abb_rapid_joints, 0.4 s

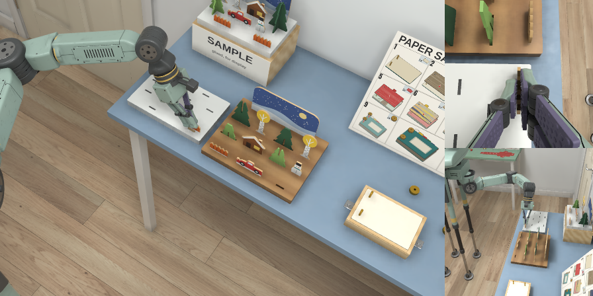R joints -32 90 77 99 75 78 26, 707 -264 46, -4 -47 -88, -100 7 1, 3. Torso joints 573. Base. Camera -33 -696 1201, 51 23 -83, 48 -88 5
MoveAbsJ [-32.0,89.9,76.9,99.1,75.1,78.0,26.4], vmax, fine, tool0;
g_MoveTo 3.4;
Set_torso [572.8];
Set_base [0.0,0.0,0.0];

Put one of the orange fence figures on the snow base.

MoveAbsJ [-32.2,89.0,77.8,99.5,76.1,77.1,26.6], vmax, fine, tool0;
g_MoveTo 0.1;
Set_base [-0.1,0.0,0.0];
